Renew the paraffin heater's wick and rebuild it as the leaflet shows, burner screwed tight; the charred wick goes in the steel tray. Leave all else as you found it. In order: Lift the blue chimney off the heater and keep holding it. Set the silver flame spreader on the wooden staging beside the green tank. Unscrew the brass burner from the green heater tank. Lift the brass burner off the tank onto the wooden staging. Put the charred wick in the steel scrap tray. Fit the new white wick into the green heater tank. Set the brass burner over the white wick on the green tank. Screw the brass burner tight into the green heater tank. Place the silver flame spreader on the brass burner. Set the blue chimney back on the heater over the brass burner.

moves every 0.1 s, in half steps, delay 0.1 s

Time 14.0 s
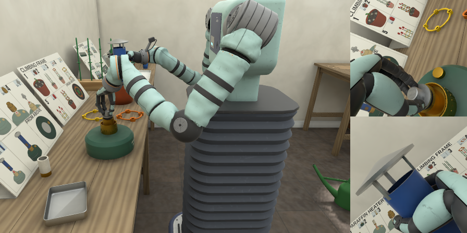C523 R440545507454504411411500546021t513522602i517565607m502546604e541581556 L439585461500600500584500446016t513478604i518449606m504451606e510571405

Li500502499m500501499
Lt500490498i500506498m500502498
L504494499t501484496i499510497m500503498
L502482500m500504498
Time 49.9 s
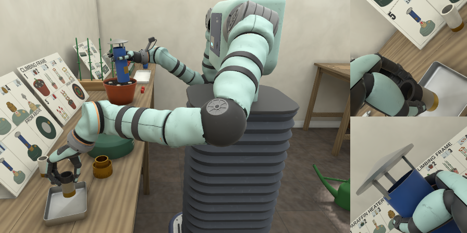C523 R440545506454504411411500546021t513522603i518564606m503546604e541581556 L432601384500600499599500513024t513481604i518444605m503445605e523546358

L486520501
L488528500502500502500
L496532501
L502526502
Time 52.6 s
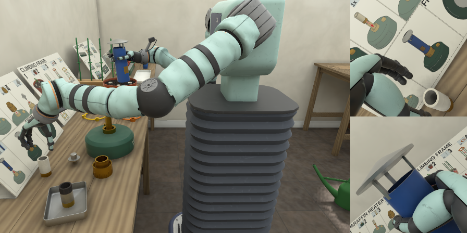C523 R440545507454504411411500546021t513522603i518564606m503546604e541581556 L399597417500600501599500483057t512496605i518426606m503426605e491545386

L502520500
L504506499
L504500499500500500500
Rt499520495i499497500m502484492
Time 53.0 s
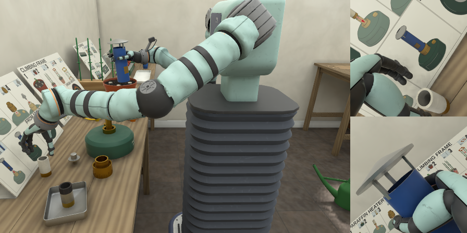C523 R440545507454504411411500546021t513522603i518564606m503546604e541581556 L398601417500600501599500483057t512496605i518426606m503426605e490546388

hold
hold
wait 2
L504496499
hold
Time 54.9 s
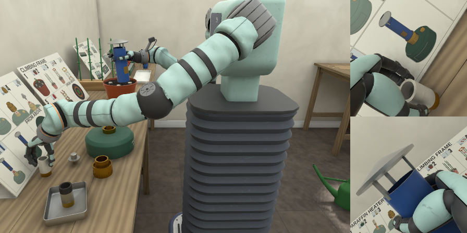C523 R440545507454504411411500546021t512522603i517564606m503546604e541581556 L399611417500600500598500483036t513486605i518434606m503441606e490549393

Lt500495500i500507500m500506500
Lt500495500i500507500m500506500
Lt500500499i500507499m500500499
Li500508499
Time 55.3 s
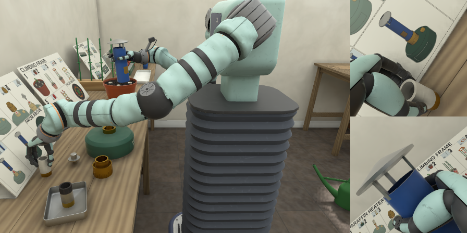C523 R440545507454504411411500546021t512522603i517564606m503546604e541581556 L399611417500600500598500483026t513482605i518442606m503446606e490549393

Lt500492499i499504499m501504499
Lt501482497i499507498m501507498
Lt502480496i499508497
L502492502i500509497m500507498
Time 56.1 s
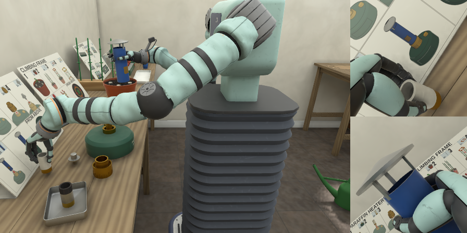C523 R440545507454504411411500546021t512522603i517564606m503546604e541581556 L399607418500600500598500483024t513482605i518444605m503447606e490548391

L554430556500516500500t501480494i499512496
L567436570500518500500t502478494i499513496m500509497
L573438577500520500500m500509496
L573438579502520500500
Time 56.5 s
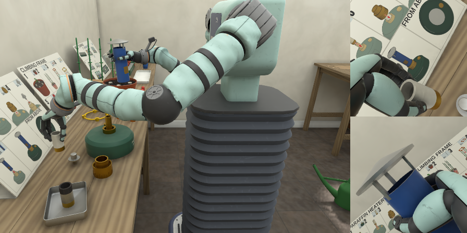C523 R440545507454504411411500546021t512522603i517564606m503546604e541581557 L409592429499600499596501473024t513481604i518444605m504447606e495548383

L573438577502520498500t501477493
L573438577500522498500
L573438577500522500500
L573442577502520500500
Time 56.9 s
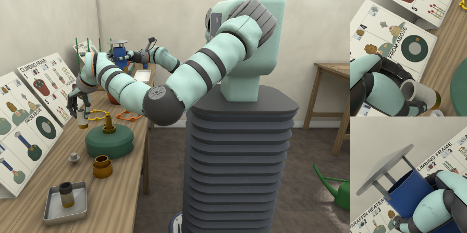C523 R440545507454504411411500546021t512522603i517564606m503546604e541581557 L425579445498600499591501459023t513481605i518444605m503447605e495547381

L565458568502518498500
L554480554500516498500
L533508532
L513526512
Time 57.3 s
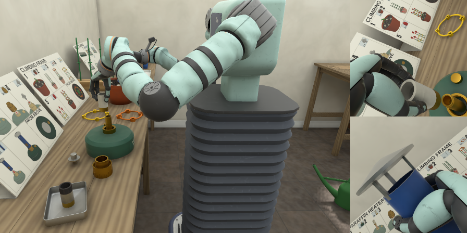C523 R440545507454504411411500546021t512522603i517564606m503546604e541581556 L438571460498600500585502447023t513481605i518444605m503447606e493546384

L502520502
hold
hold
hold
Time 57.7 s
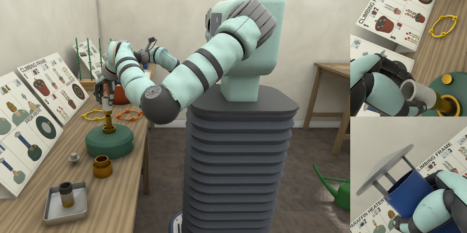C523 R440545507454504411411500546021t512522603i517564606m503546604e541581556 L439575461498600500584501446023t513481605i518444605m503447606e494548385

L504508499498502500500
L504522499496502503500
L504530499
L504534499
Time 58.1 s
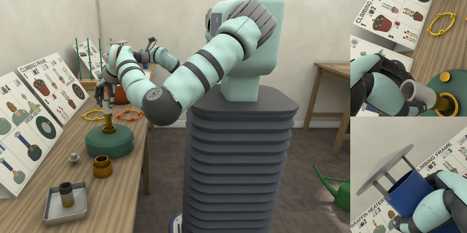C523 R440545507454504411411500546021t512522603i517564606m503546604e541581556 L439579461497600498584501445023t513481605i518444605m503447606e495549385

L502536500
L502538500
L502536500
L502534500
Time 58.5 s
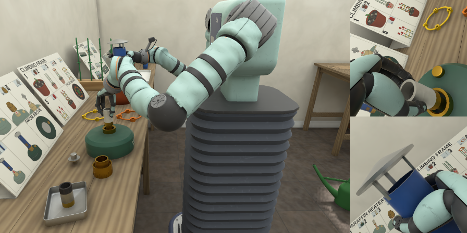C523 R440545507454504411411500546021t512522603i517564606m503546604e541581556 L440587461498600498584501445023t513481605i518444605m503447606e497553386

L504528499
L502520500
L502510502t501478494m501510496
hold
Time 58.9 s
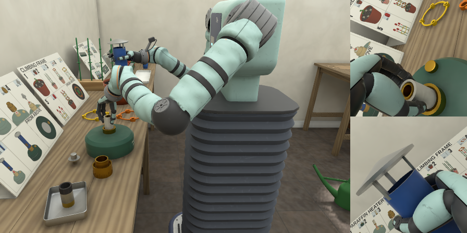C523 R440545507454504411411500546021t512522603i517564606m503546604e541581556 L440593461497600498584501445023t513481605i518444605m503447606e500556386

hold
Lt500483496i499510497m500508497
L502498500500498500500t500494499i500503499m500503499
Lt500501500i500499500m500499500
L502494500t500501500i500499500
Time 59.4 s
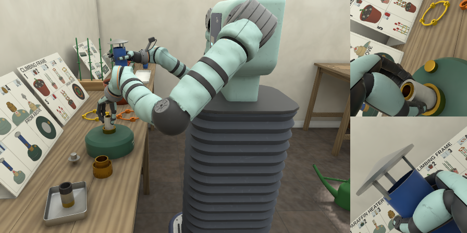C523 R440545507454504411411500546021t512522603i517564606m503546604e541581556 L440593461497600498584501446025t513482605i518444605m503447606e500556387

L504476499t500501500i500498500m500498500
L504454497t500502500i500498500m500498500
L503436493500498500500t500505500i500495500m500493500
L502432481500490500500t500509500i500490500m500486500
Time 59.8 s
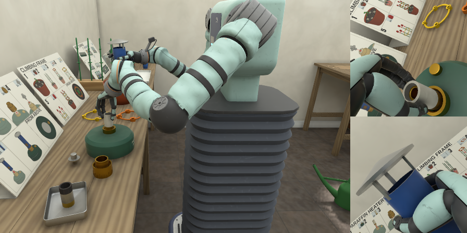C523 R440545507454504411411500546021t512522603i517564606m503546604e541581556 L440587461497600498584501446030t513485605i518441606m503444606e499555386

L506468450500468500500t500512500i500486500m500483500
L510510418502448500500t500515499i500483499m500482499
L513532402502440498500t500516499i500483500m500483499
L512536398502438498500i500490500m500488499
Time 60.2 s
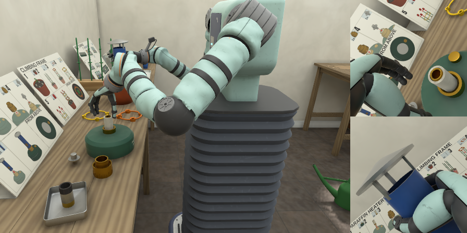C523 R440545507454504411411500546021t512522603i517564606m503546604e541581557 L441583448498600499596501472063t513499605i518424605m503424606e501553380

L512538400500436500500t500505500i500494500e552518473
L511540404500438500500
L510546418500448500500
L510554439500460498500
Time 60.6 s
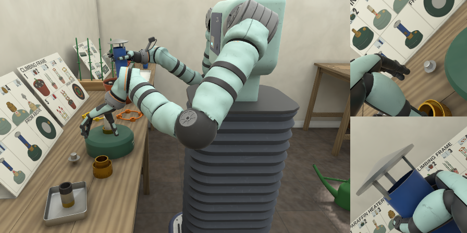C523 R440544507454504411411500546021t512522603i517564606m503546604e541581557 L443592427500600500599500517080t513507604i518414605m503415605e513557374

L505552466500478498500
L504542489
L502524500
Ri499497500m502484493
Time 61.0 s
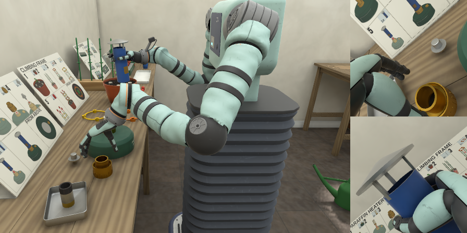C523 R440545507454504411411500546021t512522603i517564606m503546604e541581557 L444603420501600500595499530080t513507604i518414605m503415605e519561374

hold
hold
L502512500t500495500i500504500m500506500
L502528502498498502500
L502538502t500496500i500504500m500506501
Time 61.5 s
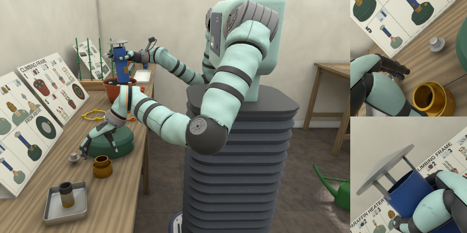C523 R440545507454504411411500546021t512522603i516564606m502547605e541581556 L444604421500600500595500530077t513505605i518416606m503416605e519561374

L502540502t500496500i500504500m500506501e501504504
L502536502t500496500i500504500m500505500
L502528500t500496500i500504500m500505500
L502514500t500496500i500504500m500505500
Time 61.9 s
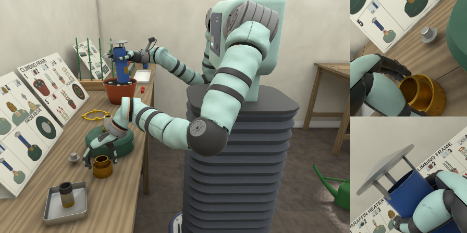C523 R440545507454504411411500546021t512522603i516564606m502547605e541581556 L444613421500600499595501531064t513500605i518422606m503424606e520563376

Lt500496500i500504500m500505500
Lt500496500i500504500m500502500
Lt500499500i500504500m500499500
Lt500501500i500499500
Lt500493500i500503500m500503499
Lt500484499i499509500m500506499
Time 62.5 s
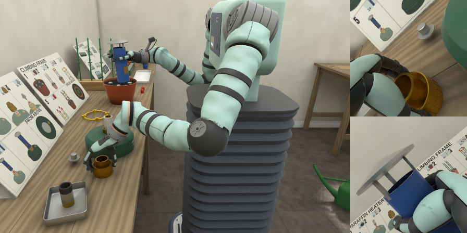C523 R440545507454504411411500546021t512522603i516564606m502547605e541581556 L444616421500600500595501531058t513496605i518426606m503427606e520563376

Lt501478498i499514499m500508499
Lm500508499
Lt501479498i500514499m500509499
L502492502
Rt499521494m502483491 L502472502
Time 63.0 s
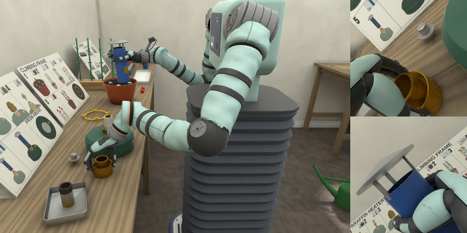C523 R440545507454504411411500546021t512522603i516564606m502547605e541581556 L444616421500600500595501531053t513494605i518428605m503429605e520563376

L502446500
L502414500500496500500
Rm501486494 L500388502500492500500e481486496
Rm501487495 L500374502500490500500e470486504
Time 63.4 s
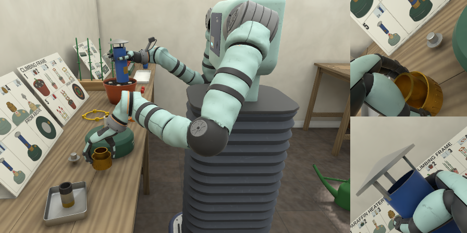C523 R440545507454504411411500546021t511522603i516564606m503546604e541581556 L444605421499600500595501532053t513494605i518428606m503429605e520562375

L502370502500488498500e463490518
L502366502500486498500e455494532
Rt499521494i501495500m498486493 L501366506498484498500e444496546
L500374522498484498500e421468541
